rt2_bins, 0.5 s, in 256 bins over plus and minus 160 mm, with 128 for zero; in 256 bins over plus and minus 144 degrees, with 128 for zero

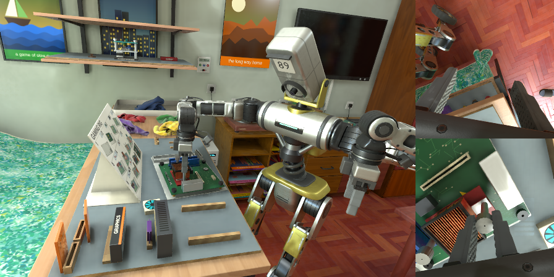R 421 -228 110, 0 0 -100, 64 76 0, 20. L 290 301 208, 0 0 -100, 92 38 0, 71. Base. Camera 937 411 558, -65 -66 -36, -73 68 8

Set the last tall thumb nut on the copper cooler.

0 128 128 128 128 128 82 174 128 128 128 128 128 128 91 128 128 128
